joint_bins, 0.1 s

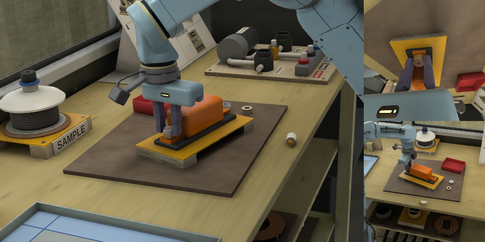R joints -27 32 -47 96 6 74 49, 564 -47 927, 0 0 -100, 99 -14 0, 23. Torso joints 395. Camera 96 807 1331, 42 -83 -38, -90 -43 -6

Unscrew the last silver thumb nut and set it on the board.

132 127 135 127 124 128 110 63 128
